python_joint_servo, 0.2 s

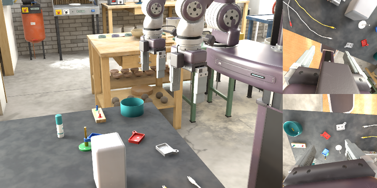R joints 12 9 22 126 0 24 -12, 328 -245 292, 0 0 -100, 0 100 0, 94. L joints -22 19 18 103 0 40 22, 406 52 322, 0 0 -100, 0 -100 0, 94. Torso joints 825. Base. Camera 912 681 633, -47 -81 -37, -86 50 -1
right.servo_j([0.207, 0.154, 0.379, 2.194, 0.001, 0.416, -0.208])
right.gripper.move(0.094)
left.servo_j([-0.376, 0.325, 0.315, 1.803, -0.001, 0.699, 0.376])
left.gripper.move(0.094)
torso.move(0.825)
base.move(0.000, 0.000, 0.000)

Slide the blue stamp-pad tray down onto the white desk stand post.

right.servo_j([0.206, 0.158, 0.378, 2.189, 0.001, 0.417, -0.206])
left.servo_j([-0.374, 0.329, 0.314, 1.798, 0.000, 0.700, 0.374])
